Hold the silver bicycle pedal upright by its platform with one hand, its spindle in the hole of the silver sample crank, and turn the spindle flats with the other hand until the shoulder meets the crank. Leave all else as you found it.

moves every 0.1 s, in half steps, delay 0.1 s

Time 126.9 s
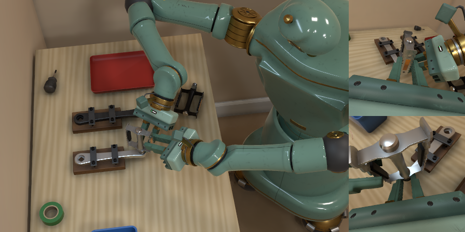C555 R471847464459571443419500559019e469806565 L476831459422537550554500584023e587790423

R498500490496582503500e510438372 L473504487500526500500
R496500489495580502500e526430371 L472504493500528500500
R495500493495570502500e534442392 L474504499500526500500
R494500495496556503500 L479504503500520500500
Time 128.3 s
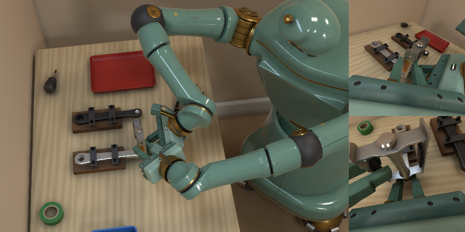C555 R471848463430571489486501599027e476787529 L469831456439537570576500566021e572806436

R502498501502464501500 L509500504498484499500
R501498503502442501500 L519498507500476500500
R498498504503426499500 L526496510500474500500
R497498505501418498500 L527494513501472498500
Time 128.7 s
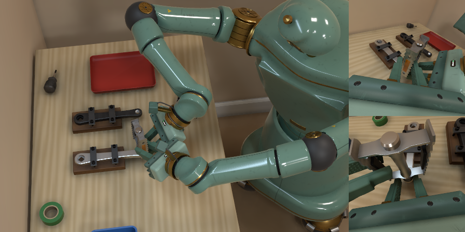C555 R471848463437571469456500590027e471793538 L471832456430537561566500575022e578799430

R497498505500416500500 L525492517503472499500
R498498504500416500500 L521492521502472501508
R498498504501416498500 L517492524502472501500
R498498504501416498500 L510494525502468501500
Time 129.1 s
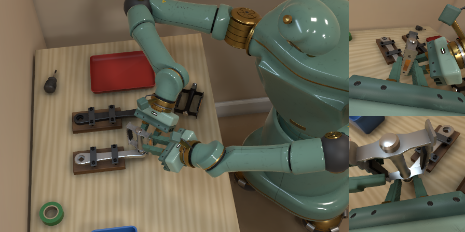C555 R470848464465571439413500549027e468807564 L475831459419537545549500587023e587791424

R498498504499420497500 L507496523501464498500
R497496501498432499500 L503498521501466498500
R496496500498444499500 L501498516500470500500
R500496500500466500500 L500498509500482500500e491492514
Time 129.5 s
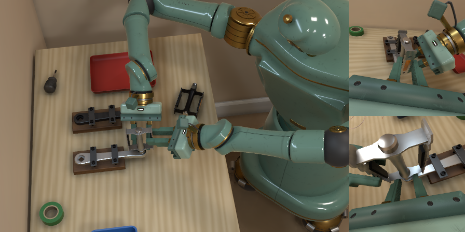C555 R470847464501571429400500498027e470812575 L476831464411538525526500596022e588787425

R501498498500486500500 L500498504500492500508e498492508
Le498496504
Re500494500 L502498501
hold
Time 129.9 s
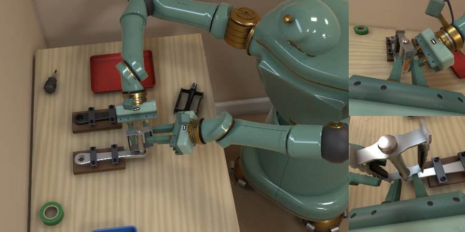C555 R469847464509571430401500488027e470812575 L475831465409538519520500598022e587785427

hold
R501500498
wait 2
R501500498500500500482
R502500496
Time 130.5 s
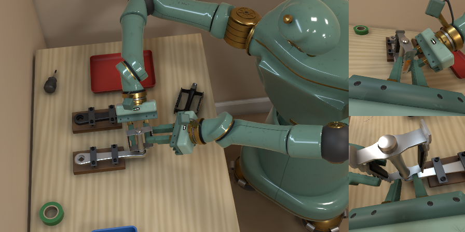C555 R469847464509571430401500488025e470812575 L475831465409538519520500598022e587785427

hold
L502498496502500501508
R503498495497508501500 L502498496502504501500
R503500495497526501500 L502498492500514500500
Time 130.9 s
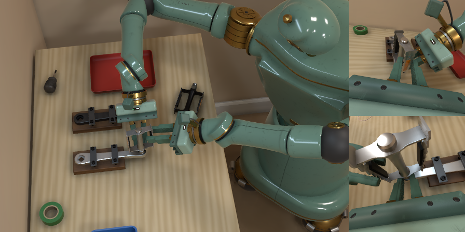C555 R469847465509571430401500488015e470812575 L475831465409538520521500598021e587786426

R503500495499546502500 L502498486500524500500
R503500493499562502500 L501498480500532500500
R503500493499570502500 L498500477502534501500
R503500493497578501500 L494500475502532501500
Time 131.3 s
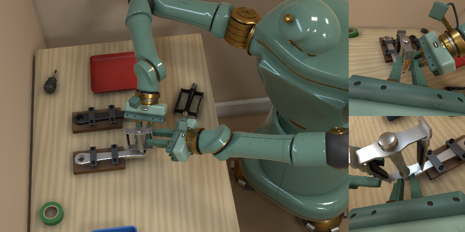C555 R470847465478571433405499531015e470810572 L476831462416537540543500590022e588789423

R502498492497582501500e486456413 L488500474500528500508
R502498490495580502500e493446390 L481502480500526500500
R501498489496580503500e501442377 L477504487500528500500
R500498491496580503500e517436371 L476504491501528498500
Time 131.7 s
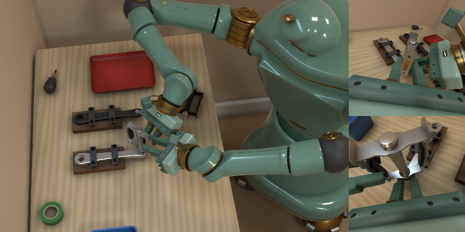C555 R471848464447571454434499575015e468802557 L474831457425537555559500581023e585792424

R500498491495576502500 L478504496500528500500
R497498492494566504500 L479504501500524500500
R496498494496548505500 L485504504500516500500
R495496496496526503500 L491502505500508500508
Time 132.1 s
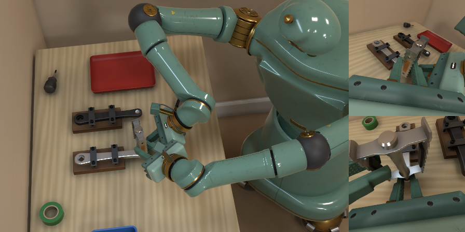C555 R472848464431571487481499598015e474789533 L469831456437537568573500568021e575802432

L496500505500502500500
hold
R496496498
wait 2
R496496498501502503512
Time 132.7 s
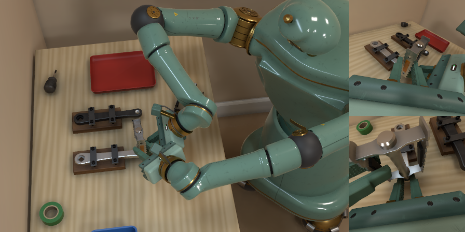C555 R472848463430571490487501599015e476787528 L469831456439537570576500565021e572806436

hold
R496498498
hold
R498498499502498501500 L497502505500496500508
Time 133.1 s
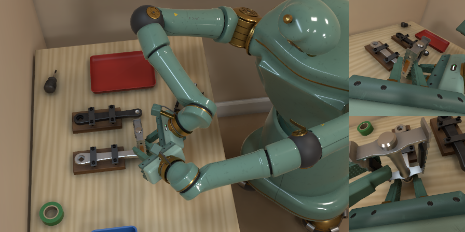C555 R471848463430570490487501599027e476787528 L469831456439537570576500565021e572806436

R497496501502480501500 L502502505500490500500
R499496502503460499500 L510500507498484499500e538462454
R501496503503440499500 L521498508498478499500e550450446
R499498502501426498500 L526494510501474498500e552452452
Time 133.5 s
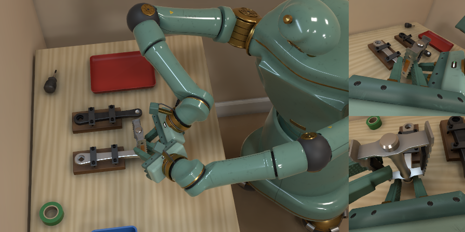C555 R471848463434571476467500594027e473791534 L470832456433537565570500572021e576802431

R498498504500418500500 L526494515501472498500e549456463
R497498505500416500500 L524492518502472501508e538460476
R498498504501416498500 L521492521502472501500e531464486
R500498504501416498500 L518494522503470499500
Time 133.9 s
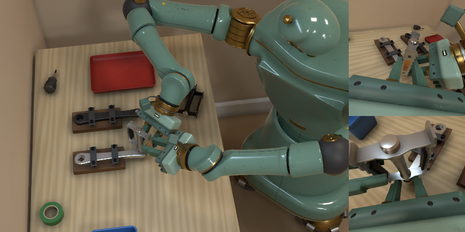C555 R470848464458571444420500560027e468805559 L474832459421537549553500585023e585793424

R499498502500418500500 L511494523502468501500
R499498502498422499500 L507496523500466500500
R497496501498432499500 L501496521500466500500
R496496500498446499500 L499498515500470500500
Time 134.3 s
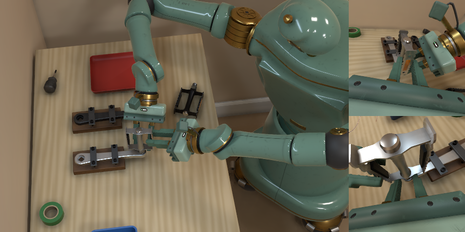C555 R470847464498571429400500502027e470812575 L476831464411537527529500596022e588787425

R499498497500468500500 L500498509500482500500
R500498496500488500500
R502500496 L502498501500500500508
hold
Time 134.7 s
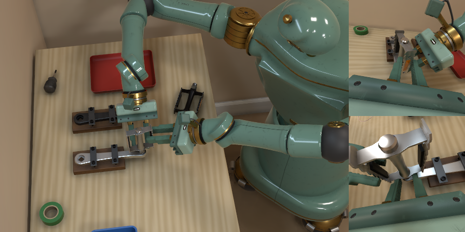C555 R469847465509571430401500488027e470812575 L476831465409538519521500598022e587785427

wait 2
R501500494498500499485
R502500492500504500500 L501498498502502501500
R503502493500520500500 L503498495502510501500
R502502492499540502500 L502500490500522500500
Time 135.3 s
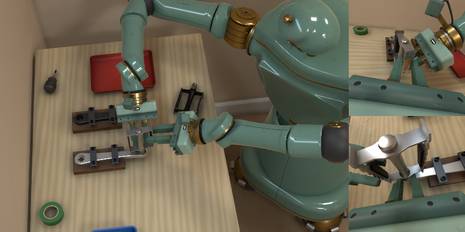C555 R469847465507571430400500490019e470812575 L476831465410537521522500597022e587786426

R502502492499558502500e497486488 L501500483500530500500
R502502492499570502500e493476468 L499500479502534501500
R502502492497578501490e488472446 L496500476500532500500
R500502491497580501500e486466418 L492500476500528500500
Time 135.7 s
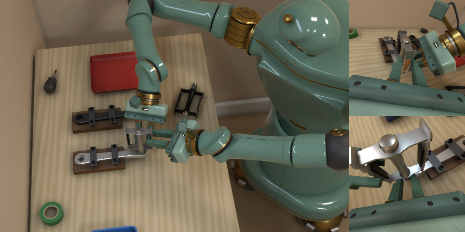C555 R470847464476571434406499534019e469808570 L476831461417537542545500589023e588790423

R500500491496582500500e489456397 L484502479501526498508
R498500490496582503500e498448379 L477504483500526500500
R498500490496580503500e512440373 L474504490500528500500
R498500490495580502500e527434373 L475504492500528500500
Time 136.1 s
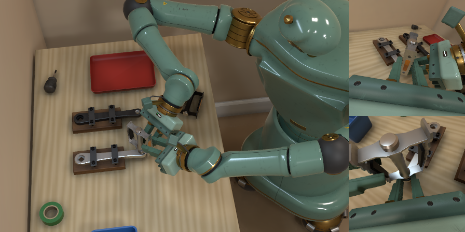C555 R471848464443571460442499581018e469797546 L473831457427537558562500578023e582796426

R495500493495570502500e532444396 L476504500501524498500
R494500495496552503500 L480504504501518498500
R494498495496532503500 L489502504500512500508
hold
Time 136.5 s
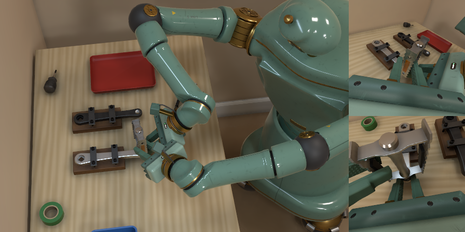C555 R471848463431571489484500599018e476788529 L469831456439537570575499566022e572806435

hold
R494498499 L495502506
hold
hold
R496498498501502503510 L495502506500498500500
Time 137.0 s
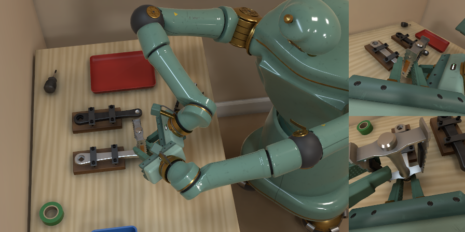C555 R471848463430571490486501599018e476788529 L469831456439537570576500565022e572806436

R498498499501500503509 L496502505
R500498500502484501500 L500502504500490500508
R502498501502462501500 L508500506498484499500
R501496503500440500500 L520498509498478499508
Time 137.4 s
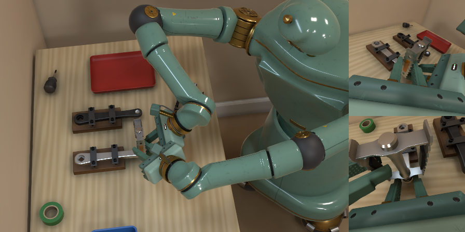C555 R471848463431571484478500598027e475789530 L469832456436537568573500569021e573805434

R499498506501426498500 L526496510500474500500
R499498506500420500500 L528494516503472499500
R498498504500416500500 L527492517503472499508
R498498504503416499500 L521492521503474499500
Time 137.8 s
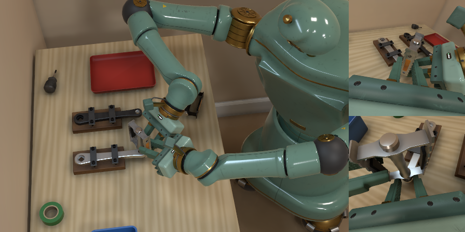C555 R471848464453571448426500567027e468805558 L474832458423537551555500583023e585793424

R498498504501416498500 L516494523500472500500
R498500504498418499500 L510494525500468500500
R496498503498422499500 L506496525502466501500
R496496503498432499500 L503496521502466501500
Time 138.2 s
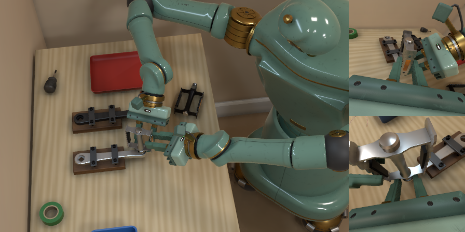C555 R470848464490571431401500514027e470811574 L476831462413537532535500594023e588788424

R497496501499446497500 L501498516500470500500
R498496499500466500500 L501498512500480500500
R501498498500484500500
hold
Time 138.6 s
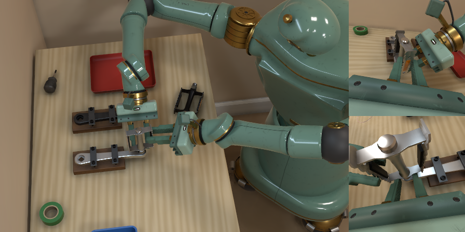C555 R469847465509571430401500488027e470813575 L475831465409537519521500598022e587786427

hold
L502498501500500500508
hold
R501500498499500502482
hold
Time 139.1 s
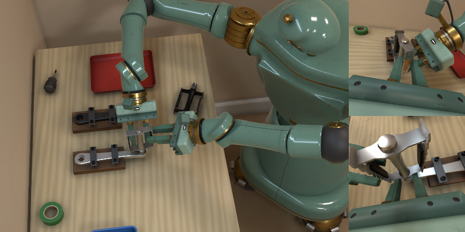C555 R469847465509571430401500488027e470813575 L475831465409538519521500598021e587785427

R504500497500500500500
L501498498
R503498495500508500500 L502498496502504501500
R503500495499526502500 L502498492502514501500
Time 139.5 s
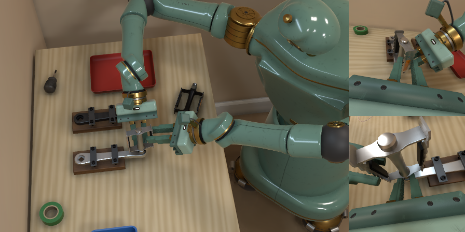C555 R469847465507571430401500490015e470813575 L476831465410537520522500598021e587786426

R503500493499546502500 L502498486500524500500
R503500493499562502500e495484487 L502498481500532500500
R503500493499570502500e490478464 L498500477500534500500
R503500493497578501500e487468439 L494500475502532501500
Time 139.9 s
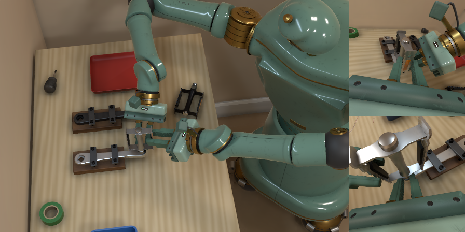C555 R470847465482571432403499525015e470811574 L476831462415537537540500592022e588788424

R502498492496580500500 L487500476500528500500
R503498490495580502500 L481502480500526500508
R501498489496580503500 L478504485501528498500
R501498489496580503500e515436370 L477504491501530498500
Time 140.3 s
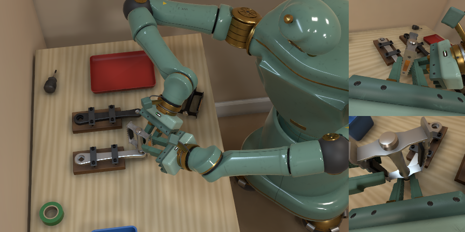C555 R471848464447571454434499575015e468803557 L474831458425537555559500581023e585793424

R500498491495578502500e531430375 L476504495500528500500
R497498492494564504500 L479504499500522500500
R496498494496548505500 L485502504500516500508
R495496496496526503500 L493500505500510500508
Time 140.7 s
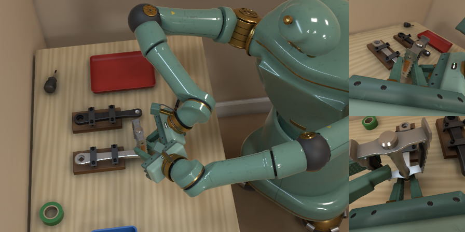C555 R472848464431571487480499598015e474790532 L469832456437537568573500568022e575803432

hold
hold
R496496498
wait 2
R496496498501502503512 L497500507500500500500
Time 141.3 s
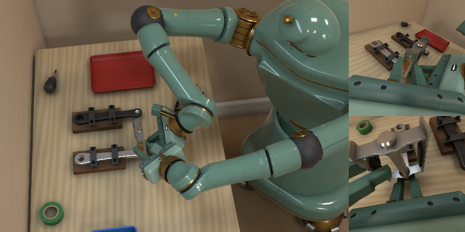C555 R472848463430571490487501599015e476788528 L469831456440537570576500565021e572806435

R496498498501498503500 L497502505
R496498500499482502500 L500502504500494500500e514492480
R499498502500464500500 L508500506500486500500
R499496502503444499500 L519498507500478500508
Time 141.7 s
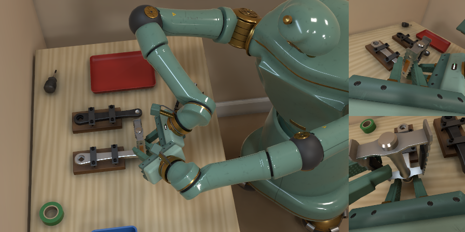C555 R471848463432571481474501596027e473791534 L469832456436537567573500569021e575804432

R499498502503430499500 L524494509500474500500
R500498504500422500500 L527494513500472500500
R497498505500420500500 L525492517501474498508
R498496504500420500500 L522492519503472499500
